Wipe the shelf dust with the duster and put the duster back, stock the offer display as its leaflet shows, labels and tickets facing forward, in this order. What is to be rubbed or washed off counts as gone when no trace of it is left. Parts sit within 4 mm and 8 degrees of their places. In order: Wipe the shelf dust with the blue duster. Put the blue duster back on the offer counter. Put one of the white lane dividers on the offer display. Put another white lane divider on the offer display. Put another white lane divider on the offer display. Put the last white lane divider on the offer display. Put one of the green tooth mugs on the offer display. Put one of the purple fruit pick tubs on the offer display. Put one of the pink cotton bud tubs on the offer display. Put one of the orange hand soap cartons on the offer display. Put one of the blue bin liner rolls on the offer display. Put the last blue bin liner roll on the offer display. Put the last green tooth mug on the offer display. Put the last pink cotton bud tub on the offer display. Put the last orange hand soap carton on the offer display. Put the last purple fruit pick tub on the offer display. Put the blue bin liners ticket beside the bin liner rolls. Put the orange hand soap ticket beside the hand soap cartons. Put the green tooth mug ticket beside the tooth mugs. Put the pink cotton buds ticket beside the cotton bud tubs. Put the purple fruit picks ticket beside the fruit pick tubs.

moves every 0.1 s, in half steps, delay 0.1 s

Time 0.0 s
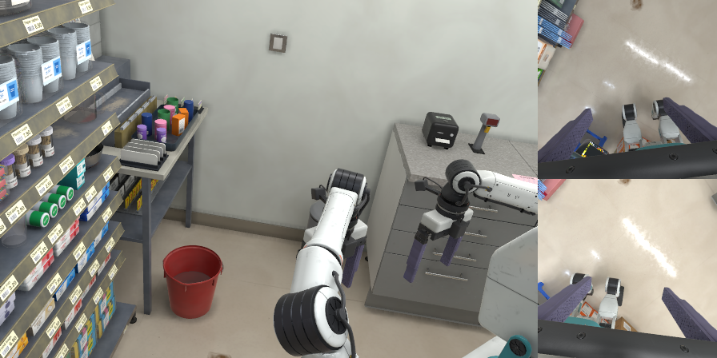C530 R621683473500600500584500554128e694631461 L551677437500600500584500555128e530624367

hold
R500496500 L500496500
R500486500e500486500 L500486500e500486500
R500474500e500472500 L500474500e500472500
R500464500e500462500 L500462500e500462500
R500454500e498458499 L500454500e502458501
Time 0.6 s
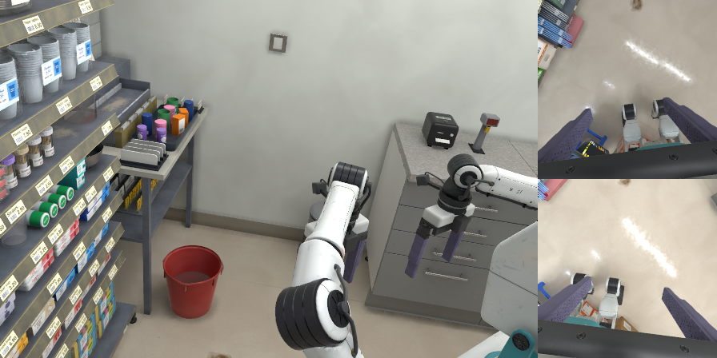C530 R621679473500600500584500555128e694627461 L550673437500600500584500555128e530621367

R500450500e498458499 L500450500e502458501
R501456498e500460500 L500456500e502460501
R500460500e500460500 L500462500e500460500
R500458500e500460500 L500458500e500460500
R500462500e500460500 L500460500e500460500
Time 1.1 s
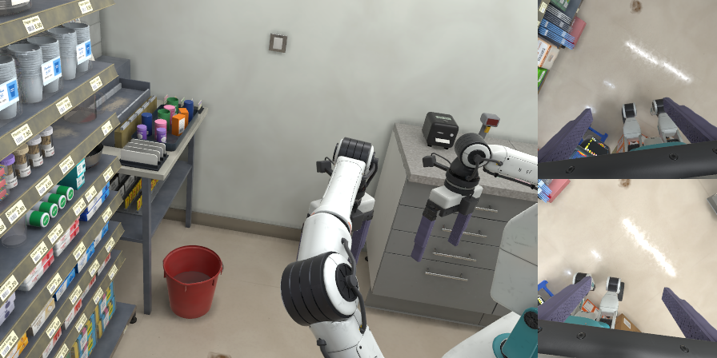C530 R621665472500600500584500555128e694614460 L550659438500600500584500555128e530607367

R500464500e500460500 L500464500e500460500
R499460502e500460500 L500462500e500460500
R500460500e500460500 L500460500e500460500
R500460500e500460500 L500458500e500460500
R500460500e500460500 L500460500e500460500
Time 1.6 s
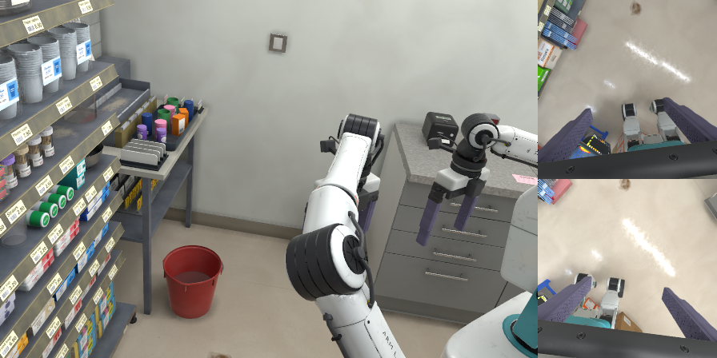C530 R621654472500600500584500555128e694602460 L550648438500600500584500555128e530596367

R500460500e500460500 L500462500e500460500
R500468500e502462501 L500468500e498462499
R500478500e503468504 L500478500e496468500
hold
hold
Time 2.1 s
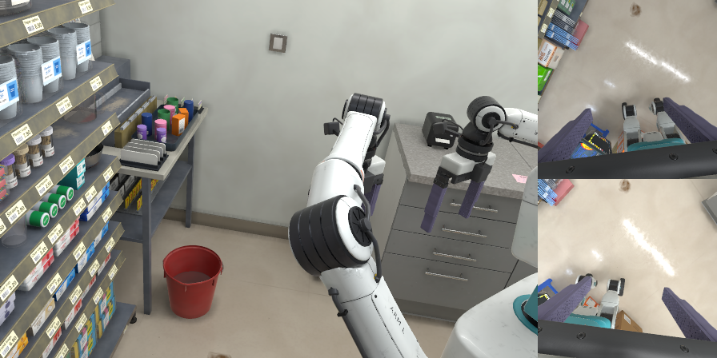C530 R621647472500600500584500555128e694594461 L551641437500600500584500555128e530587367

L500500500
hold
hold
hold
B505500494
B515500483
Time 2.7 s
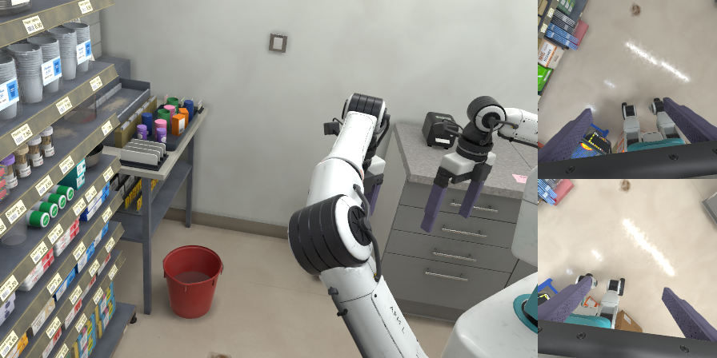C530 R621647473500600500584500554128e694594461 L551641438500600500584500555128e529587368

B526499471
L499502506 B536499460
B544498450
R502500501 L501500503 B551497441
B557496434
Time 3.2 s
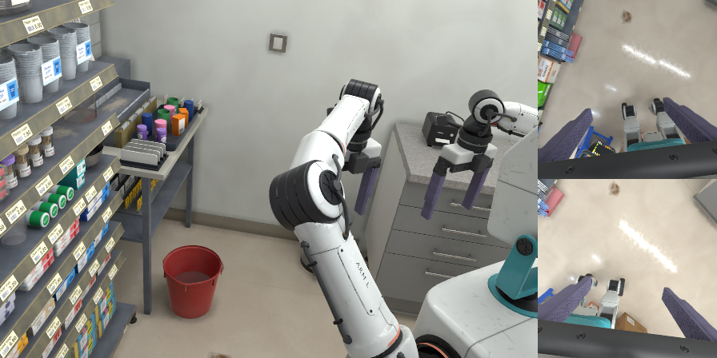C530 R628647489500600500591500541128e700594468 L553641465500600500591500542128e522587403

B561496429
B564496427
R502500500 L502500500 B565496425
B565496426
B562496428
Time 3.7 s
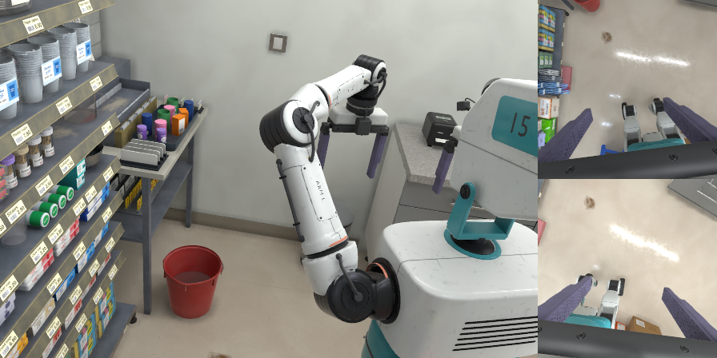C530 R649647517500600500599500514128e712594476 L570641515500600500599500515128e523587465

B558496433
B552496439
B546497447
B538498457
R498498498 B528499468
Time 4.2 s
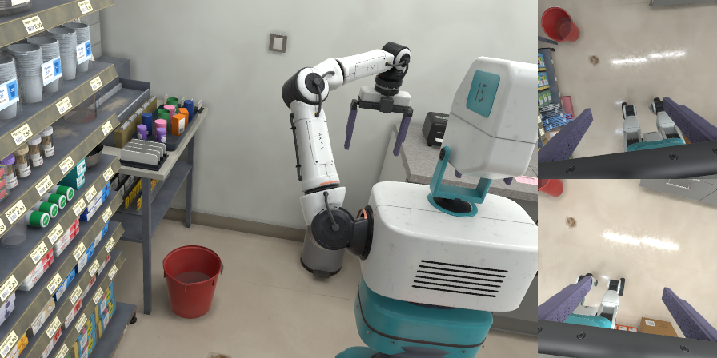C530 R672647535500600500600500491128e723594480 L595641551500600500600500491128e536587512

B518500479
R497498496 L497498496 B508500490
L495498497 B503500499
R498500498 B506500504
B514501506
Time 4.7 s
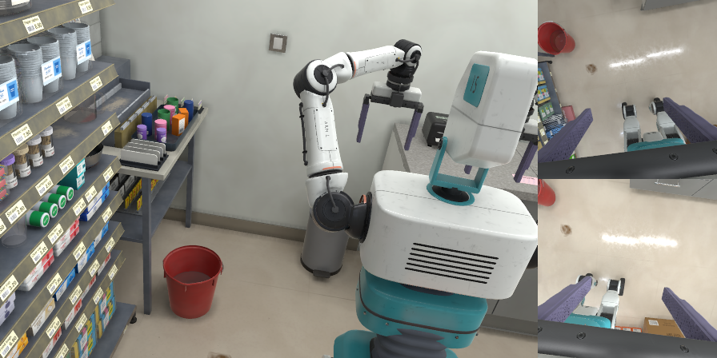C530 R678647538500600500599500485128e725594481 L602641559500600500599500486128e539587520

B521501508
B527500511
B533500514
B538501516
B543501518
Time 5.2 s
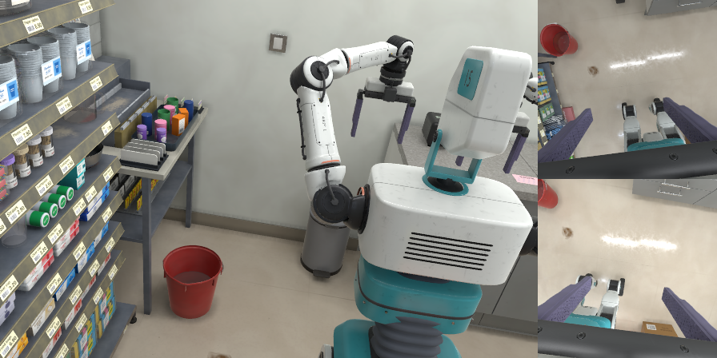C530 R676647553500600501599500489128e725594498 L599640570500600500599500489128e538587529

B547501520
R500500502 B551501522
B556501523
B560501525
B563501527
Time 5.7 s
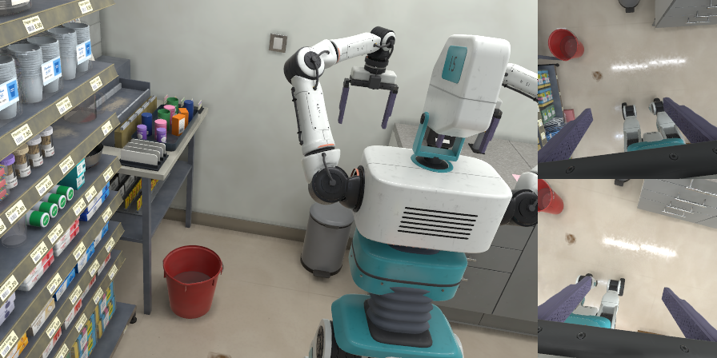C530 R669647589500600500600500498128e722594543 L591640599500600500600500498128e533587555

B565502528
B567502529
R498500500 B569502529
B570502530
B571502530
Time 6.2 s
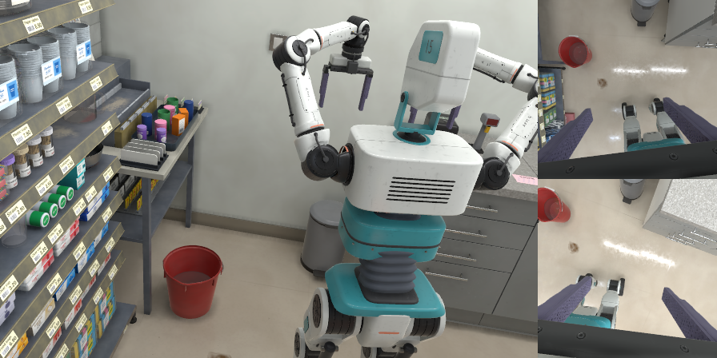C530 R656647632500600500600500509128e714594593 L578641633500600500600500510128e525587583

B571502530
L498500500 B570502530
B569502530
B568502529
B566502528
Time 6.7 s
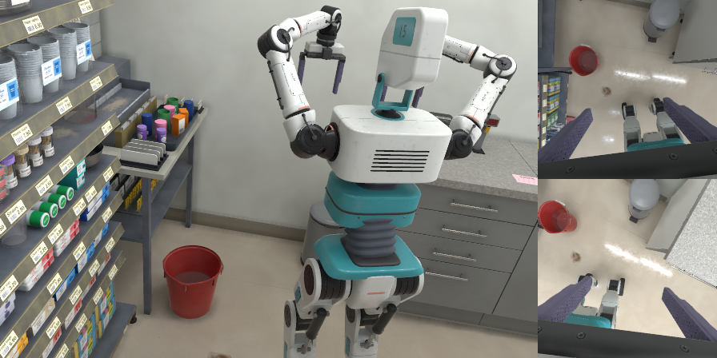C530 R638647675500600500598500521128e700594643 L559641667500600500598500521128e513587611

B563501526
B559501525
B556501524
L500500498 B552501523
B548501520
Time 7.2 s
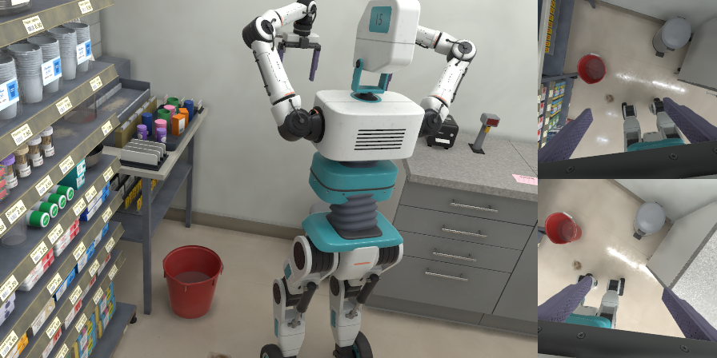C530 R618647710500600500595500531128e684594683 L541641695500600500595500531128e501587634

B543501518
B538501516
B532500514
B526500511
L502498499 B521500509
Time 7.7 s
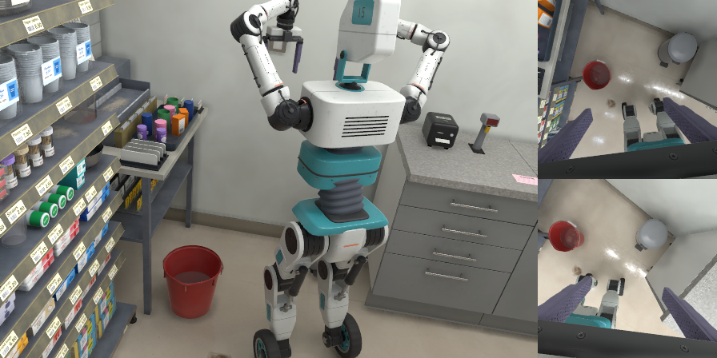C530 R604647732500600500593500537128e672594707 L528641711500600500593500537128e493587647

B515500506
B508500504
hold
R503498497
hold
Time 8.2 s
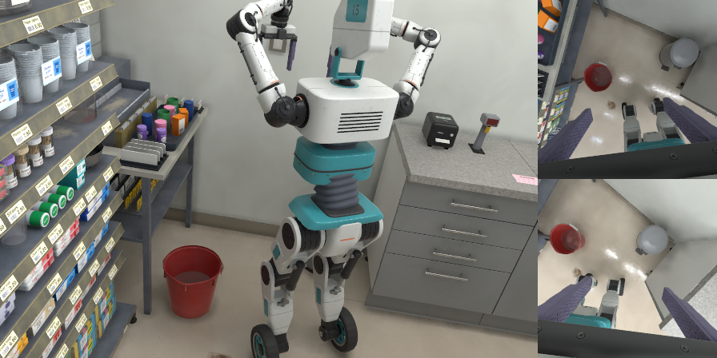C530 R600647737500600500592500538128e670594712 L524641715500600500592500538128e491587649

hold
hold
hold
hold
E511505
E537515
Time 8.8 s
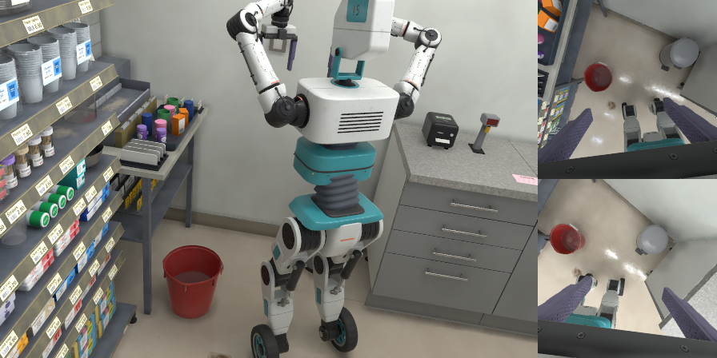C530 R600647736500600500592500538128e670594712 L524641715500600500592500538128e491587649

E570528
E600541
E619548
E622550
E608544
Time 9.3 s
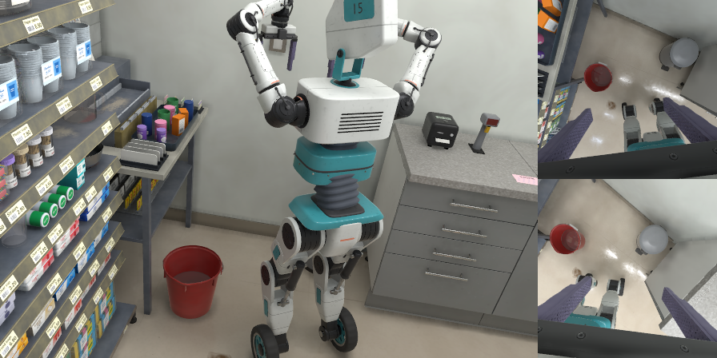C530 R600647737500600500592500538128e670594712 L524641715500600500592500538128e491587649

E579532
hold
hold
hold
hold
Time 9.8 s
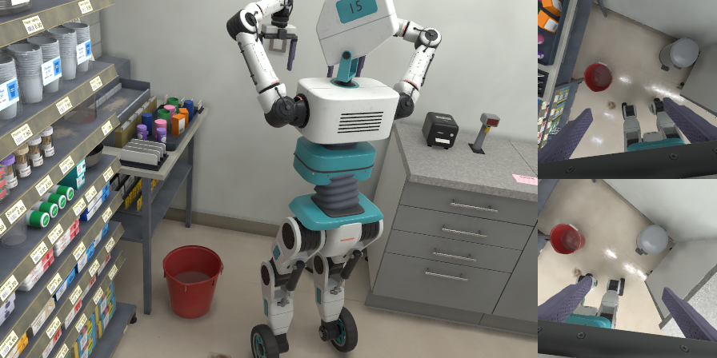C530 R600647737500600500592500538128e670594712 L524641715500600500592500538128e491587649

hold
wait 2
B502500500
B512500501
B527500503
B542500504
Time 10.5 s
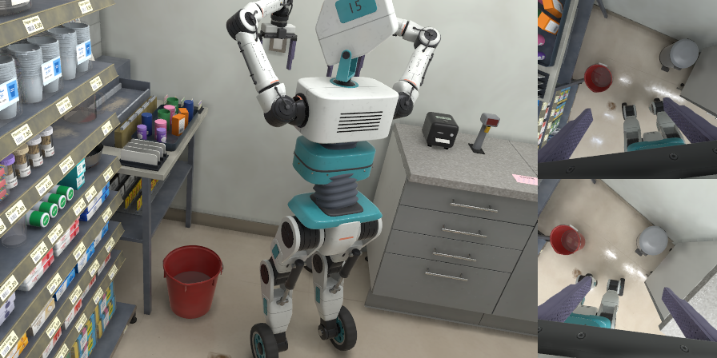C530 R599646739499600501592500538128e669594714 L523640717500600501592500539128e490587651

B551500504
B553500504
B549500505
B540500504
B527500502
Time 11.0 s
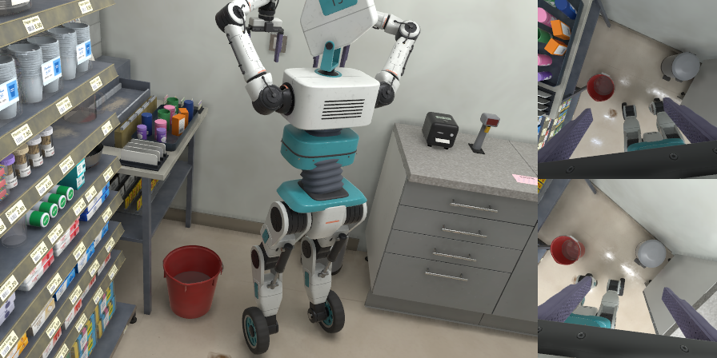C530 R585647767500600500592500540128e655594743 L510641744500600500591500540128e478587677

B511501501
B501501501
B499500500
B501499500
B504500500
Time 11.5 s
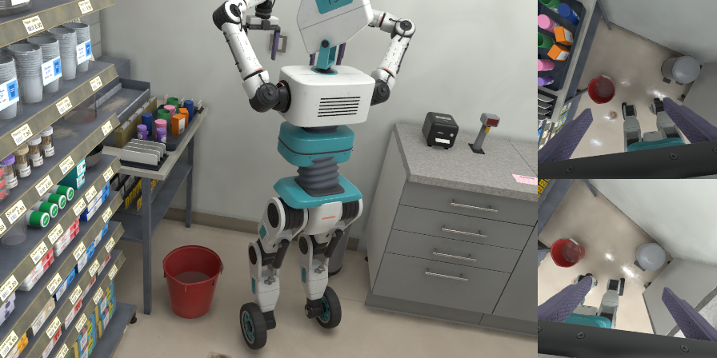C530 R584646769500600500592500540128e654594746 L508640746500600500591500541128e476587680

B505500500
B506500501
B507500501
B507500501
B508500500
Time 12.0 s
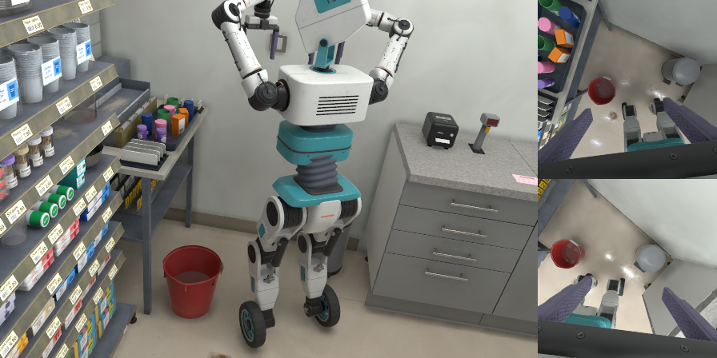C530 R582647772500600500591500540128e653594749 L507641749500600500591500541128e475587682

B509500500
B509500501
B509500501
B510500501
B510500501
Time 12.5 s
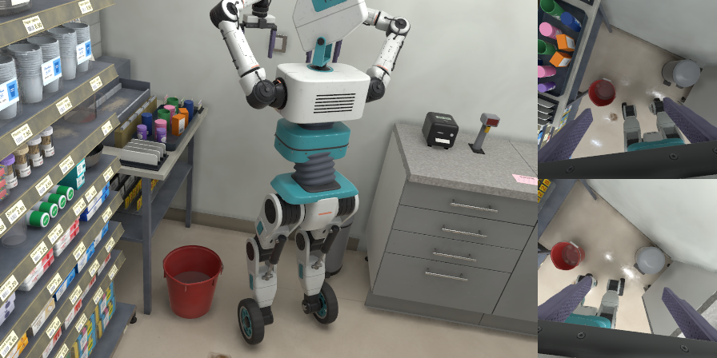C530 R580647777500600500591500541128e650594754 L504641754500600500591500541128e473587687

B510500501
B510500501
B510500501
B510500501
B510500501
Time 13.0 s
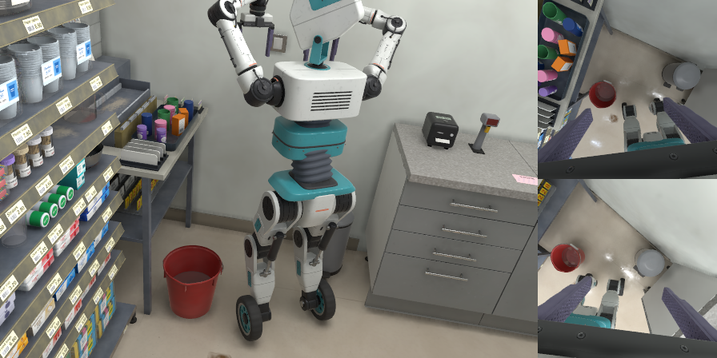C530 R577647782500600500591500541128e648594759 L502641758500600500591500541128e471587691

B510500501
B510500501
B509500501
B508500501
B508500500
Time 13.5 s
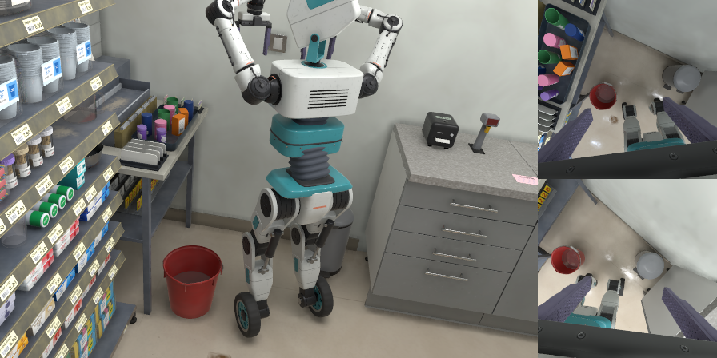C530 R574647787500600500591500541128e645594765 L499641763500600500591500542128e468587696

B507500500
B506500501
B505500501
B505500500
B504500500
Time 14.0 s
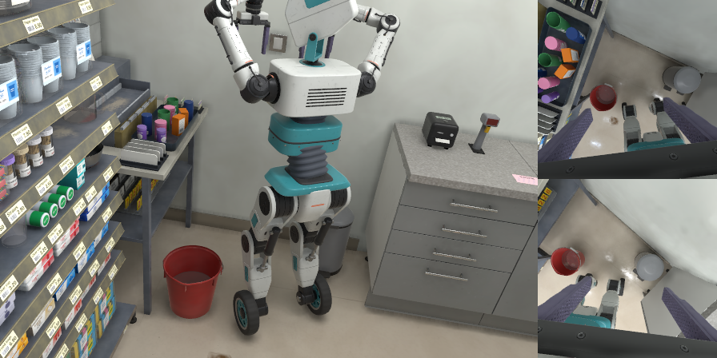C530 R573647790500600500591500542128e643594768 L498641766500600500591500542128e467587699

hold
B501500500
hold
hold
hold
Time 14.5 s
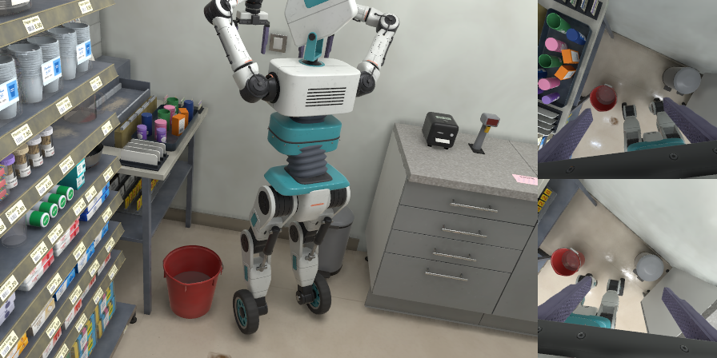C530 R572647791500600500591500542128e643594769 L497641767500600500591500542128e466587700

B501500500
B502500500
hold
B502500501
B503500501
B503500500
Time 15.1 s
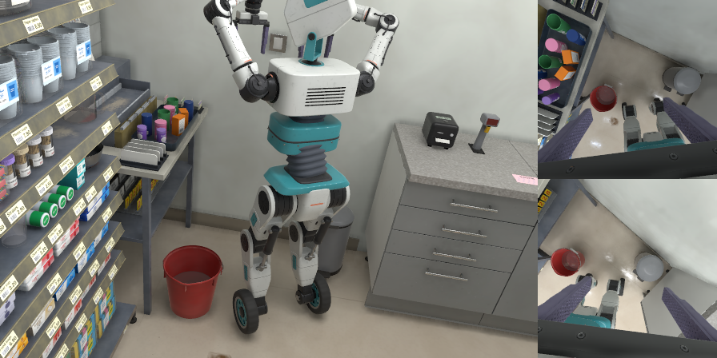C530 R572647792500600500591500542128e642594770 L497640767500600500591500542128e466587701

B503500500
B503500500
B503500500
B504500500
B504500501
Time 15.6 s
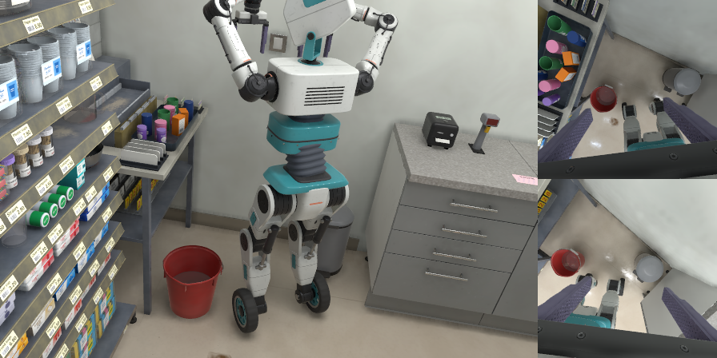C530 R571647793500600500591500542128e642594771 L496641769500600500591500542128e465587702

B504500501
B504500500
B505500500
B505500501
B505500501
